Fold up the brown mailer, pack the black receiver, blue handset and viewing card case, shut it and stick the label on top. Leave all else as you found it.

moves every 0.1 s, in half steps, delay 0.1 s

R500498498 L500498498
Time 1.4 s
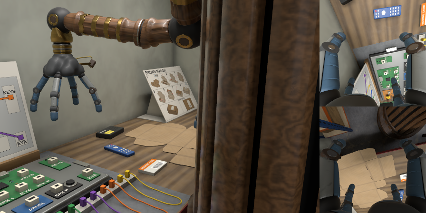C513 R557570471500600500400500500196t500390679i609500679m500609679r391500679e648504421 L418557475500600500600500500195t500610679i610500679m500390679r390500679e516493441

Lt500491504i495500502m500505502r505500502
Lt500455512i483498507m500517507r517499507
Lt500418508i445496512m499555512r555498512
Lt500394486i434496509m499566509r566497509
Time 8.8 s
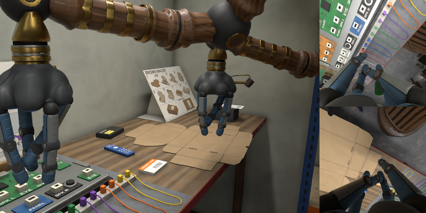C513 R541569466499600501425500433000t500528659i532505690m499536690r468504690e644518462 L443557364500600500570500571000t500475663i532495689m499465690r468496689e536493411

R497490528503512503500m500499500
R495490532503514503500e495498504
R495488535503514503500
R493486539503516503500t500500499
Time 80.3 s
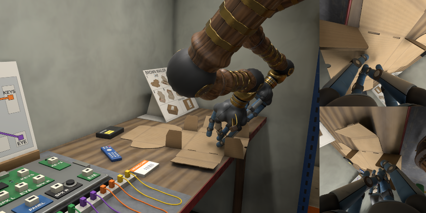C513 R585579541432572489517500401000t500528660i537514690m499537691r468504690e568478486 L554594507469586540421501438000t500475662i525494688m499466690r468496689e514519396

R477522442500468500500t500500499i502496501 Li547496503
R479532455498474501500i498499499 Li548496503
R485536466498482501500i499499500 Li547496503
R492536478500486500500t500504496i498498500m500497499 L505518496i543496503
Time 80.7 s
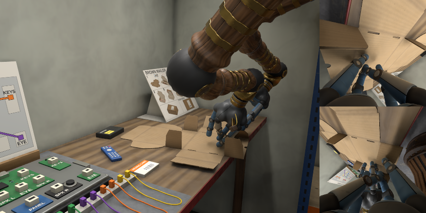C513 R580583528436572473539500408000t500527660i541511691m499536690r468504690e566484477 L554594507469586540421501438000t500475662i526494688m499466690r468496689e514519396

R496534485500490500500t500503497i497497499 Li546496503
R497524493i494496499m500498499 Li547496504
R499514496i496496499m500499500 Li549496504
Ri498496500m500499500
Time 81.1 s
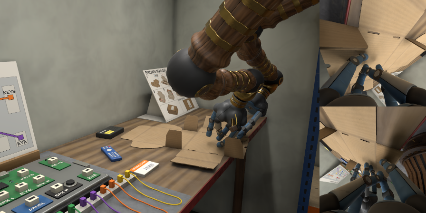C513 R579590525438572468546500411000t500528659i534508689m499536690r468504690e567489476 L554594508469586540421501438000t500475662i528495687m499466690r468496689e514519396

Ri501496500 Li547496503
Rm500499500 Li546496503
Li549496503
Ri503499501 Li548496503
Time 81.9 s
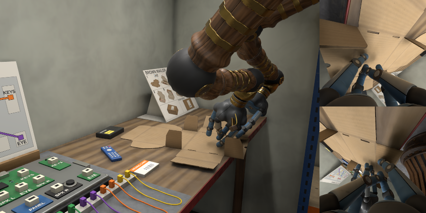C513 R579588526437572471542500409000t500529659i532504689m499536690r468504690e566487476 L554594508469586540421501438000t500475662i528495689m499466690r468496689e514519396

R528458564500534500500i500502500m500496500 Li552496502
R533476573500536500500t500504497i499501499m500494499 Li553497502
R528482567500532500500t500501499m500496499 L506510495i554497502
R513476538500518500500m500495499 L505474493i553497502
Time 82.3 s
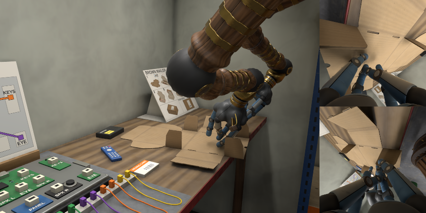C513 R585578540432572488518500402000t500529659i532505690m499537691r468504690e567478485 L554594508469586540421501438000t500475662i528495688m499466690r468496689e514519396

R494462512m500497499 L504434489i550497501
R483458498t500500499 L496414483i539500498
R477460493502500496500m500498499 L492406473501498502500i490502501e468476498
R473466488502498493500t500499500 L494414454501494502500i468503502
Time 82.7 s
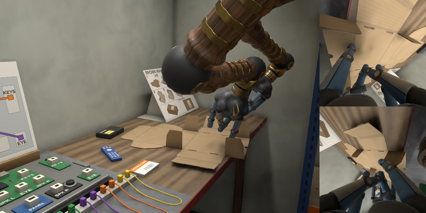C513 R585571546431572493510500400000t500529659i532505689m499536690r468504690e566473487 L554582506470586540421501438000t500475662i580492691m499466690r468496689e511517396

R469472487501496492500t500501500 L502430435500490500500i467502501
R466474486502496490500t500501500 L507452420501486502500i478501499
R465476485501496489500m500498500 L511472409500484503500i486501498
R466476483501496489500t500501499 L516482402500482503500
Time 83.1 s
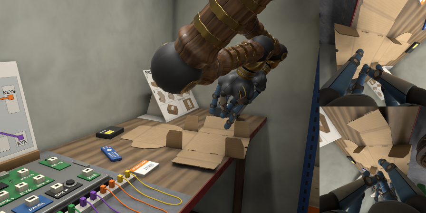C513 R578565544436576493512500401000t500529659i532505689m499536690r468504690e560467479 L554567493467586539425502433000t500475662i545494692m499466690r468496689e506517390

R465476485502494490500 L515484401501480504500i491500498e504522463
R465480485501494489500m500498500 L516484402501480504500
R469480487501496492500 L514486412500482503500
R483488491501498494500t500500501 L509492447498488501500
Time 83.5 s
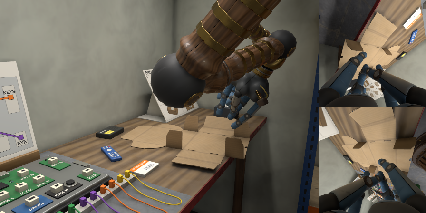C513 R571560541443582491515500401000t500529659i532505689m499537690r468504690e554462469 L557563472461585536435502424000t500474662i533495690m499466690r468496689e507522381

Rm500496499
R500500500t500501499
Rt500502498 L502500499
hold
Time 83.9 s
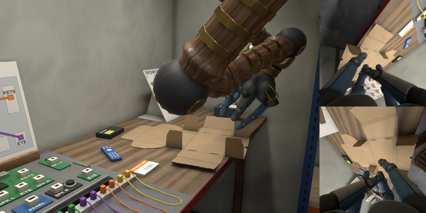C513 R568559540445583491516500401000t500529660i532505689m499537690r468504690e553461466 L558562465459585534439502421000t500474662i532494690m499466690r468496689e508524378

Rm500498500
R502498496
hold
Rt500501499m500496499 L500500497
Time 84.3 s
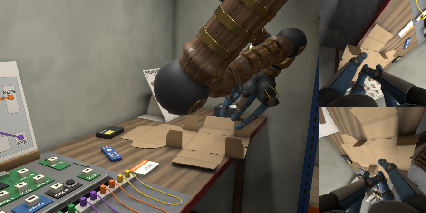C513 R568559540445583491516500401000t500529660i532505689m499538691r468504690e553461466 L558562465459585533439501421000t500474662i532494690m499466690r468496689e508524378

Rm500495499
hold
Rt500501499m500497499
B499499505
B495496517
Rm500499500 B492494527
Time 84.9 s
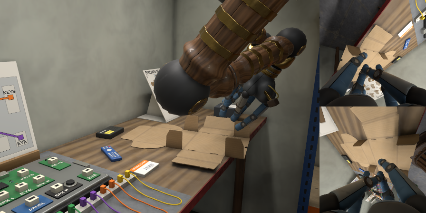C513 R567559539445583490517500402000t500529659i532505689m499537690r468504690e552461466 L557562464458585533440501420000t500474662i532494690m499466690r468496689e508524378

Rt500500499 B493494526
B497497513
hold
Rt500502498
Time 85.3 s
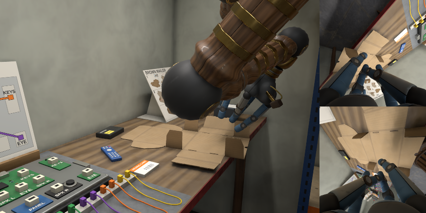C513 R560558535446583487523500403000t500528659i532505689m499537690r468504690e550461460 L555562459456585530445501417000t500474662i532494690m499466690r468496689e511524369

Rt500502499m500497500
hold
Rt500503497m500495499
Rt500501499
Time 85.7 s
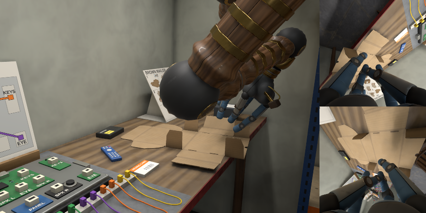C513 R560559535446583487523500403000t500529660i532505689m499538691r468504690e549461461 L555562460456585530445501417000t500474662i532494690m499466690r468496689e511524370

Rm500495499
Rt500499501m500496499
R502500499t500500499
R502498499t500500499 L498498494
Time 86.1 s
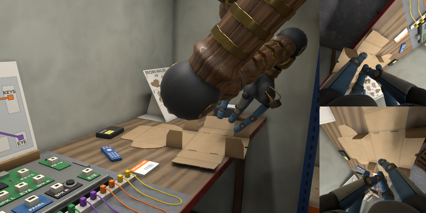C513 R560559535446583487523500403000t500528660i532505689m499536690r468504690e550461461 L555562459456585530445501417000t500474662i532494690m499466690r468496689e511524370

Rt500503497 L480498470
Rt500502498 L460498445
L450500435
R499498496t500503498m500498499 L449500433
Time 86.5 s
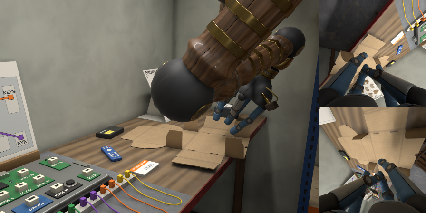C513 R560559535446583487523500403000t500528659i532505689m499536690r468504690e550461461 L549562452456585531444502417000t500474662i532494690m499466690r468496689e507523362

Rt500502498 L450498435
Rt500503497m500499500 L450498435
Rt500498501m500495499 L451500436
Rt500497503 L456500440
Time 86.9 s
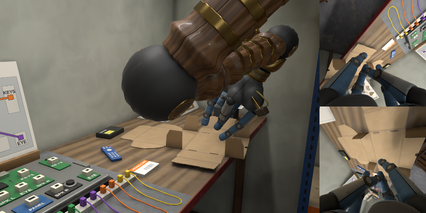C513 R560559535446583487523500403000t500529659i532505689m499537690r468504690e550461461 L537562437456584531444502417000t500474662i532494690m499466690r468496689e497518344

Rt500497503m500499500 L474498462
Rt500497503m500499500 L492498488
Rt500498502
Rt500501499 L504500502
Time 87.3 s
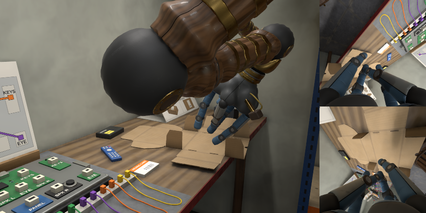C513 R560559535446583487523500403000t500525662i532505689m499536690r468504690e550461461 L532562431456585531444502417000t500474662i532494690m499466690r468496689e492513334

Rt500502499m500498500
Rm500498500
Rm500497500
Rt500503497m500496499 L501498502
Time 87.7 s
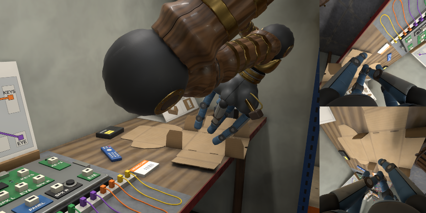C513 R560559535446583487523500403000t500526662i532505689m499536690r468504690e550461461 L532562431456585530445501417000t500474662i532494690m499466690r468496689e493513334

Rt500503498m500496499
Rt500504497m500497499
Rm500497499
hold
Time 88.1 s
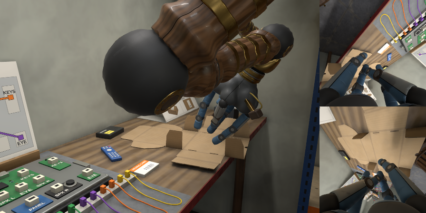C513 R560559535446583487523500403000t500528661i532505689m499536690r468504690e550461461 L532562431456585530445501417000t500474662i532494690m499466690r468496689e493513334

hold
Rm500498500
R503500501503498501500
R504500502504494499500
R507500503504494499500m500496499
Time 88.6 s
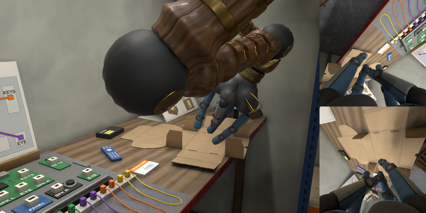C513 R560559535446583488524501403000t500527661i532505689m499537691r468504690e550461460 L532562431456585530445501417000t500474662i532494690m499466690r468496689e493513334

R507500503506492501500
R508502504508490502500
R508502504508488502500
R509504503510486500500t500502498
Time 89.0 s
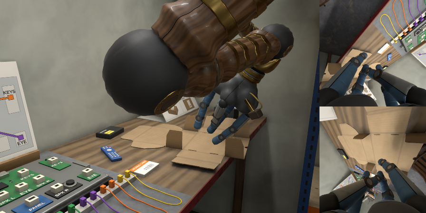C513 R561559536447584488530505405000t500527661i532505689m499536690r468504690e550463460 L532562431456585530445501417000t500474662i532494690m499466690r468496689e493513334

R511504505512484499500
R512504506512484499500
R510504508513482501500
R510504508514478500500m500498499
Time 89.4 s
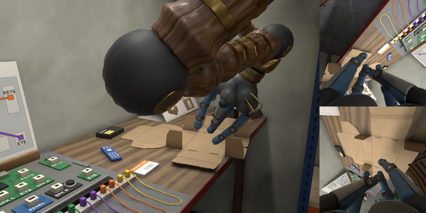C513 R563560537448585489541513410000t500527661i532505689m499536690r468504690e551467459 L532562431456585530445501417000t500474662i532494690m499466690r468496689e493513334

R512504506514476500500t500502498
R512506506517476500500m500499500
R513506508517474500500m500499500
R513506508517472500500t500501499e509526499
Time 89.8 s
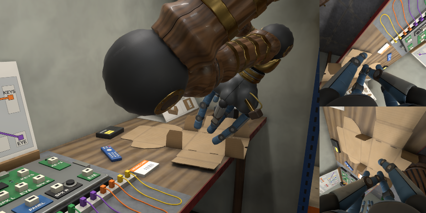C513 R565562539451586490557523421000t500528661i532505689m499536690r468504690e552473458 L532562431456585530445501417000t500474662i532494690m499466690r468496689e493513334

R515506507519470499500m500499500e509528496
R515506507520466501500t500501499m500498500e509528496
R515506507520464501500m500498500
R513506508522464500500m500496499
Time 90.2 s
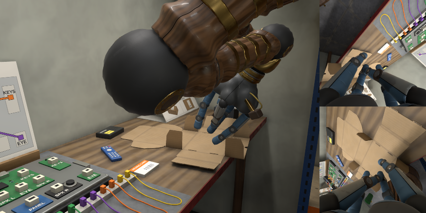C513 R568563541454588490574532441000t500527661i532505689m499537690r468504690e554479457 L532562431456585530445501417000t500474662i532494690m499466690r468496689e493513334

R513508508520462498500m500495499
R515506507520460498500
R513506505522458500500e515534494
R512508506522456500500e515534494
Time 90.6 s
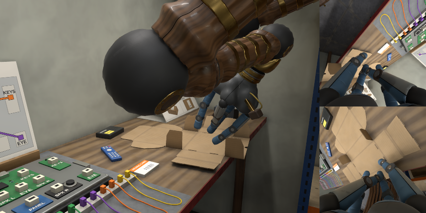C513 R570565543458590491588538471000t500527661i532505689m499535690r468504690e558488455 L532562431456585530445501417000t500474662i532494690m499466690r468496689e493513334

R512508504522456500500e520538494
R512508504522454500500t500501499e522540492
R511508502520450498500m500497499e522538492
R508508502520448498500e524540493
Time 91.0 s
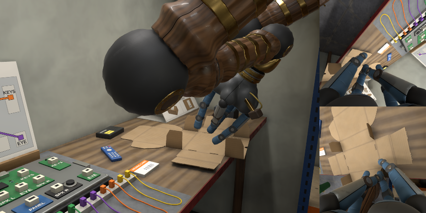C513 R573567544461592492591539510000t500527661i532505689m499535690r468504690e562496453 L532562431456585530445501417000t500474662i532494690m499466690r468496689e493513334

R507506503522448500500t500501499e526540492
R503502505523446501500m500498500
R492492510525442505500
R475476517529440507500
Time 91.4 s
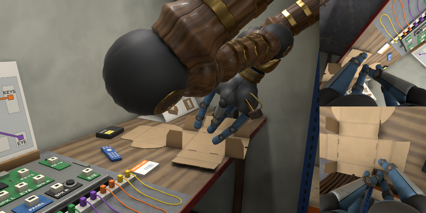C513 R574568545466594493579533553000t500526661i532505689m499535690r468504690e567506451 L532562431456585530445501417000t500474662i532494690m499466690r468496689e493513334

R445452523538434513500m500497499e524530496
R415424525545430520500e523530494
R394404515546428524500e521526495
R382396499547428526500e519522496
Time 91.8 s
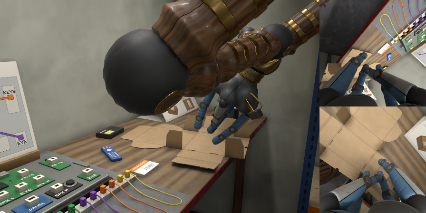C513 R562558550460592500539516591000t500526662i532505689m499535690r468504690e573513449 L532562431456585530445501417000t500474662i532494690m499466690r468496689e493513334

R385398482550424526500e519520496
R405416471548424523500e522522500
R433442473543432516500
R460466481540440512500
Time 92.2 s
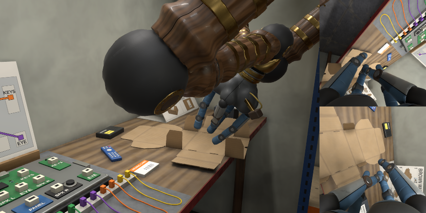C513 R537537547444583504481483597000t500526661i532505689m499535690r468504690e577518448 L532562431456585530445501417000t500474662i532494690m499466690r468496689e493513334

R480484489539444507500e523518508
R491494494538448505500e522516511
R495498496535450505500e522516511
R499502496536452502500
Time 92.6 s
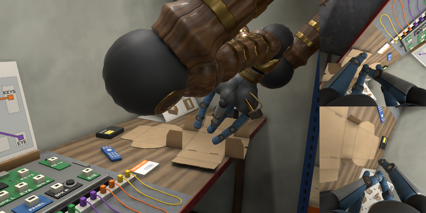C513 R530532544439579502444455570000t500526661i532505689m499535690r468504690e583522450 L532562431456585530445501417000t500474662i532494690m499466690r468496689e493513334

R502504496534454501500e522516511
R502508496533454502500
R502510496533456502500e521514510
R508512497532456500500e519512506
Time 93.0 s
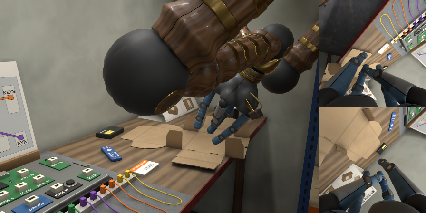C513 R529533543438579501425441530000t500526661i532505689m499535690r468504690e588527452 L532562431456585530445501417000t500474662i532494690m499466690r468496689e493513334

R508512497532458500500e520512508
R509516499529458499500e523514508
R510518498529460499500e521512510
R510516498529460499500e521512505
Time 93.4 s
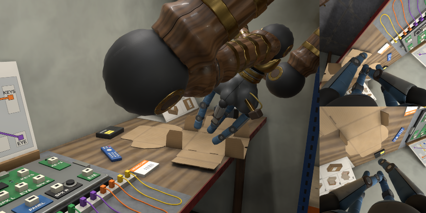C513 R530537543439579499421439490000t500526661i532505689m499535690r468504690e593530454 L532562431456585530445501417000t500474662i532494690m499466690r468496689e493513334

R512518496527460501500e522512507
R511516495526462502500e521512505
R511518495524464500500e519510504
R511518495524464500500e519510506
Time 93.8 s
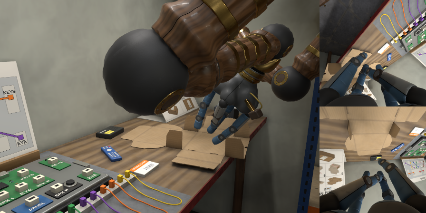C513 R532541542439579497430445454000t500526661i532505689m499535690r468504690e599533454 L532562431456585530445501417000t500474662i532494690m499466690r468496689e493513334

R509516496524464500500e519510506
R511518495523464501500e518510505
R510516493521466502500e517508503
R510516493521468502500e518508502
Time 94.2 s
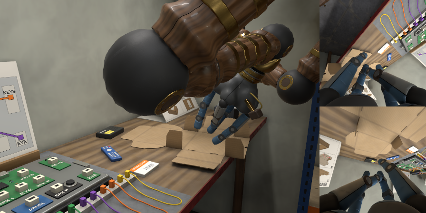C513 R534545541440580495448457427000t500526661i532505689m499535690r468504690e603535455 L532562431456585530445501417000t500474662i532494690m499466690r468496689e493513334

R510516493520470501500e517508500
R510516493518470502500e514506503
R510516493518470502500
R509514492518472502500
